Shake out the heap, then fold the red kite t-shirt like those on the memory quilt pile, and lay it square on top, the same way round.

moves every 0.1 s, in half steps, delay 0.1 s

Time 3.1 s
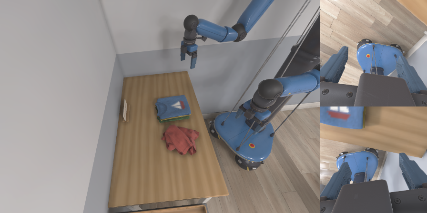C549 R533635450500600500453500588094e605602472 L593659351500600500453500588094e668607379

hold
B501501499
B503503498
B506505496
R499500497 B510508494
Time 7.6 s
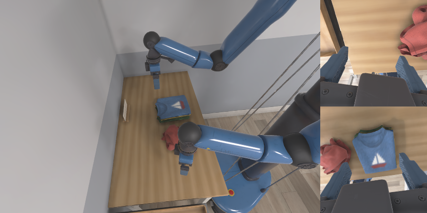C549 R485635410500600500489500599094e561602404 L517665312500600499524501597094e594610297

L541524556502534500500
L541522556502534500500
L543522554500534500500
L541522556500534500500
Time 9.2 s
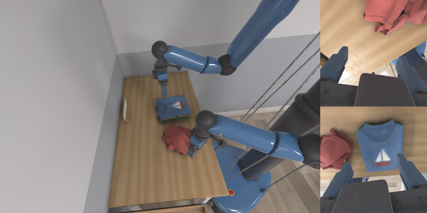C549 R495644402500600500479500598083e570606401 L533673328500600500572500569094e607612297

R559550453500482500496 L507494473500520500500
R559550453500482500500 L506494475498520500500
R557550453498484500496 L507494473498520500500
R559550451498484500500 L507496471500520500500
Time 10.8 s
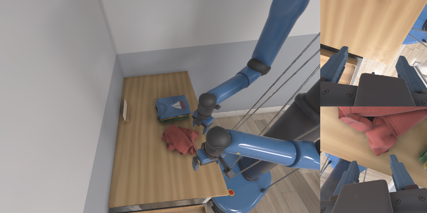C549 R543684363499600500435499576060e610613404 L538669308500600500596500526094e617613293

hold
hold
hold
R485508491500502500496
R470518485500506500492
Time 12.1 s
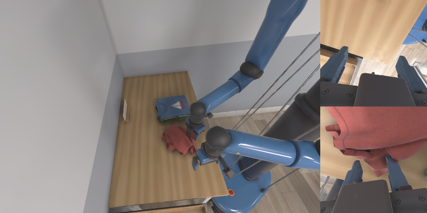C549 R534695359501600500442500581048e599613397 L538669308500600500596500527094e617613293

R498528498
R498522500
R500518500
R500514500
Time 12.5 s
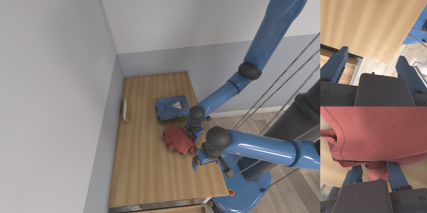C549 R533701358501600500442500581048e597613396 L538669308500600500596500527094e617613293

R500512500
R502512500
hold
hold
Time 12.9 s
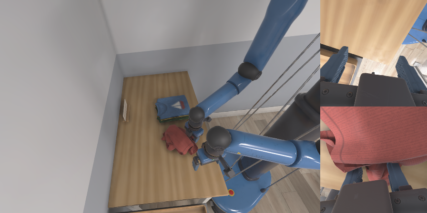C549 R533702358500600501442499581048e596612396 L539669308500600500596500527094e617613293

R502508502498500498495
R502506500498500498490
hold
hold
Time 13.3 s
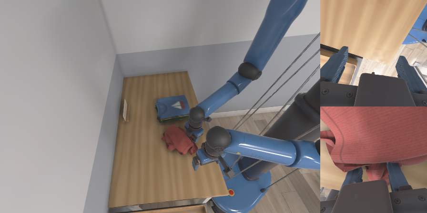C549 R533702358499600501442499581048e597612396 L538669308500600500596500527094e617613293

hold
R502506500498500498497
hold
R504506501498498498492
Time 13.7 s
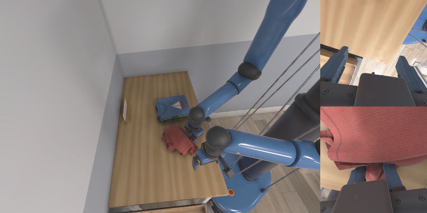C549 R533702358499600500442499581036e597612396 L538669309500600500596500527094e617613293

hold
hold
hold
R504508499500500498492
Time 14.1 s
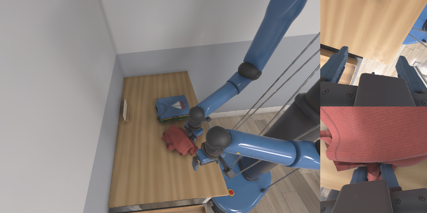C549 R533702358499600500441499581028e597613396 L538669308500600500596500527094e617613293

hold
R504506501498500498492
hold
R504508501500500498494
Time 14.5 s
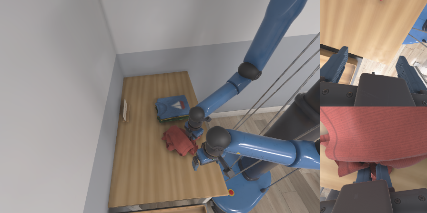C549 R533702358499600500441499581014e597612396 L538669308500600500596500527094e617613293

hold
R504506501498500498495
hold
R504508501500500498500
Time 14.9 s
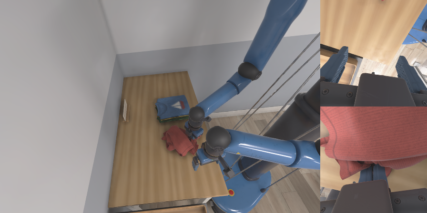C549 R533702358499600500442500581006e597612396 L538669308500600500596500527094e617613293

hold
hold
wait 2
R495478495500512498500
R488452490500524498500
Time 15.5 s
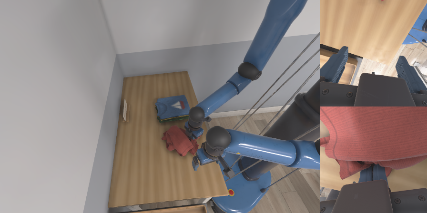C549 R533702358499600500442499581006e597612396 L538669308500600500596500527094e617613293

R482438487498528498500
R482434485498528498500
R482434487500530498500
R484438487500530500500
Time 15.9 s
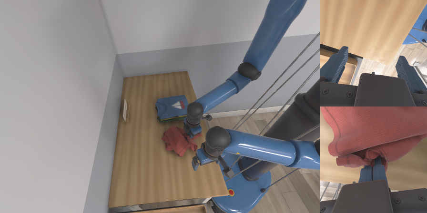C549 R530689355501600499458501591006e596612396 L538669308500600500596500527094e617613293

R484440487500528500500
R482440487500528500500
R480440486497530504500
R480442484494528509500
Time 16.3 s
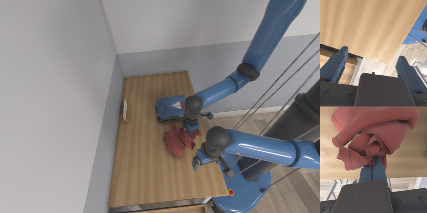C549 R526676352500600499479501598006e594612394 L538669308500600500596500527094e617613293

R480444484492528513500
R480446484492528513500
R482446485494528513500
R480446484494528513500
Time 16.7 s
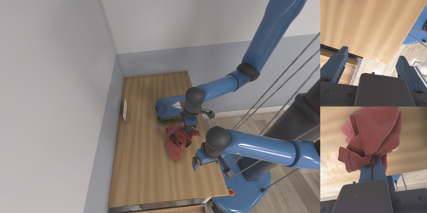C549 R521663349492600495501505600006e594612394 L538669308500600500596500527094e617613293

R480448484492528513500
R480448484492528513500
R480448486492528513500
R480446486492528513500
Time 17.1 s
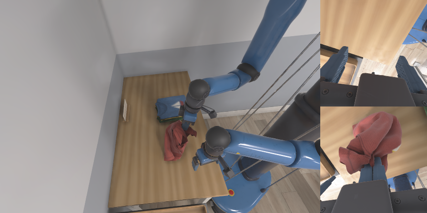C549 R517652346481598492521512597006e594612393 L538669308500600500596500527094e617613293

R480446488494528513500
R482446489494528513500
R481446491492528513500
R481446493492528513500
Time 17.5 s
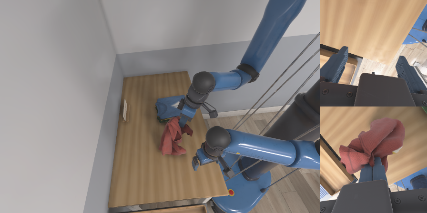C549 R513640343469595492540520590006e592612391 L538669308500600500596500527094e617613293

R481444495494528513500
R480444497492528513500
R480444497487524514500
R480442497483520515500
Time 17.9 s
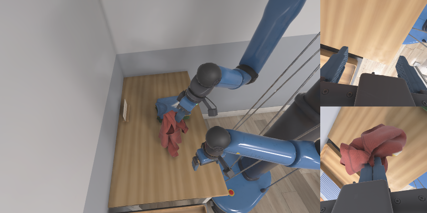C549 R509628342459591494555530578006e589611389 L538669308500600500596500527094e617613293

R482440497481520517500
R482440499481520517500
R482440499480520519500
R480440497480520519500
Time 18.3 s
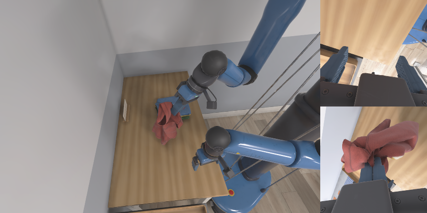C549 R504615341447584489562547563006e588610388 L538669308500600500596500527094e617613293

R480440497481518517500
R482438497481518517500
R482438499481520517500
R482438499480520519500
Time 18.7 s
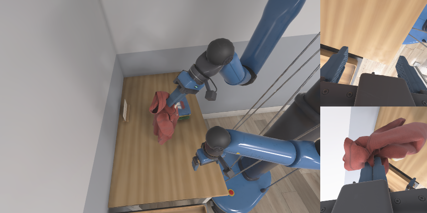C549 R500601340435575486562563546006e586610386 L538669308500600500596500527094e617613293

R484436499480520519500
R484436499481520517500
R484436499481518517500
R484436499482518519500
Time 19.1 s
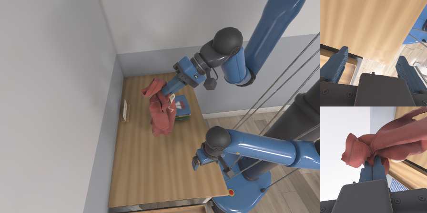C549 R496588340424563487559576526006e583609383 L538669308500600500596500527094e617613293

R484436499482520519500
R486440500481518515500
R492462501488512510500
hold
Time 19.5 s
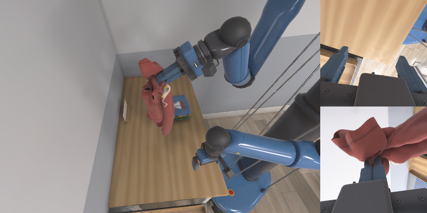C549 R493574340415551490551586507006e580607379 L538669308500600500596500527094e617613293

hold
R500500500
hold
hold
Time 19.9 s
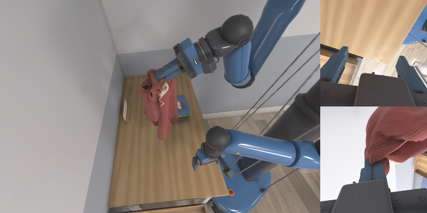C549 R493572340414549491549587505006e580607378 L538669308500600500596500527094e617613293

hold
hold
hold
hold
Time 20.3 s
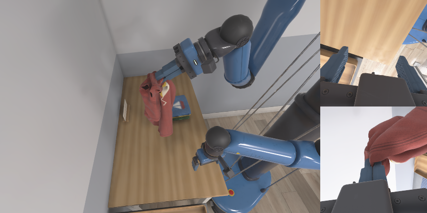C549 R492572340414550491549587505006e579607378 L538669308500600500596500527094e617613293

hold
hold
hold
hold
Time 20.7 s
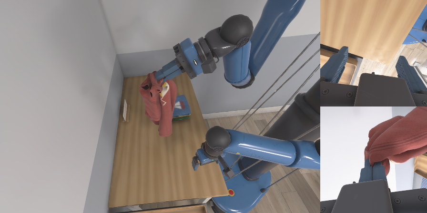C549 R492572340414550491549587505006e579607378 L538669308500600500596500527094e617613293

hold
hold
hold
hold
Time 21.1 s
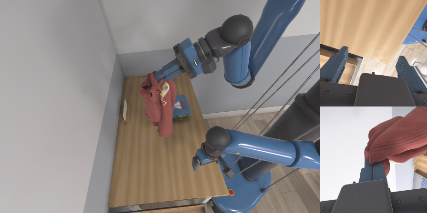C549 R492572340414550491549587505006e579607378 L538669308500600500596500527094e617613293

hold
hold
hold
hold
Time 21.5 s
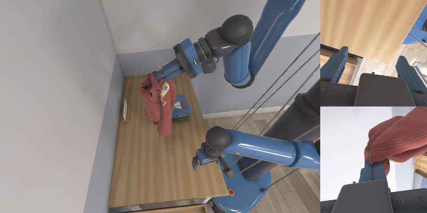C549 R492572340414550491549587505006e579607378 L538669308500600500596500527094e617613293

hold
hold
hold
hold
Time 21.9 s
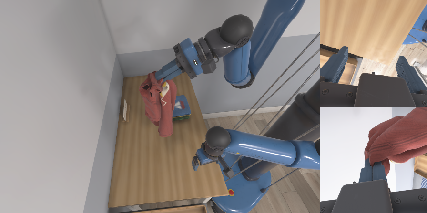C549 R492572340414550491549587505006e579607378 L538669308500600500596500527094e617613293

hold
hold
hold
hold
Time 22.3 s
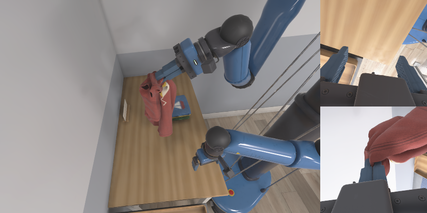C549 R492572340414550491549587505006e579607378 L538669308500600500596500527094e617613293

hold
hold
hold
L485482491514502502497
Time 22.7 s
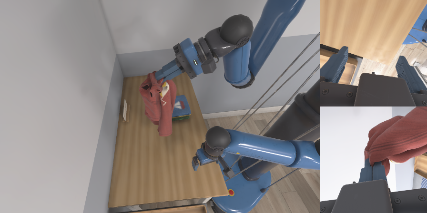C549 R492572340414550491549587505006e579607378 L538669308500600500596500527094e617613293

L468462484528504505494
L461456481533504506500
L463456481533506506491
L465456482533506506500
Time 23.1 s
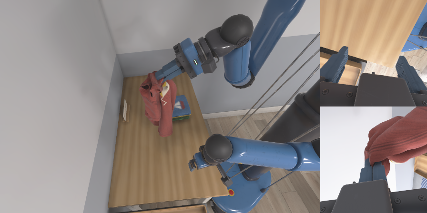C549 R493572340414549491549587505006e579607378 L533662306497598517597499524093e614613293

L465454482533504506497
L462454483533504506500
L464454484533506506497
L465454482533506506500
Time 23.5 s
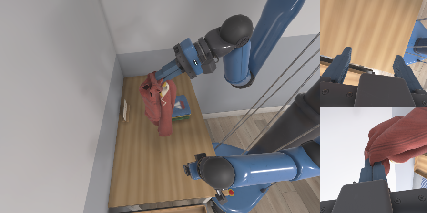C549 R492572340414550491549587505006e579607378 L524652302494591542598498520082e606612291

L463452479533504506497
L463452479533504506500
L465452482532506505497
L465452482532506505500
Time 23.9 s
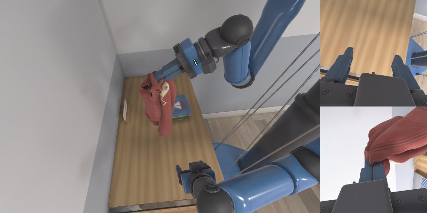C549 R492572340414550491549587505006e579607378 L516642297492577564599497515076e595610286

L465452480533504506497
L465450480533504506500
L469452480532504505500
L480470486519502505500
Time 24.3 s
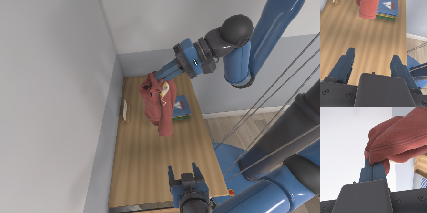C549 R492572340414550491549587505006e579607378 L508631293492558581599499511070e585606279

hold
hold
L502500502500500500500
L502500502
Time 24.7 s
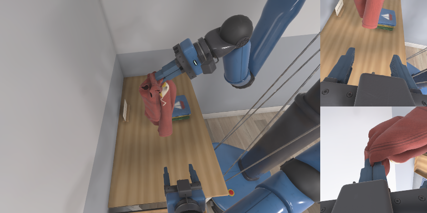C549 R492572340414550491549587505006e579607378 L506628291492550586600500510070e582605276

hold
hold
hold
hold
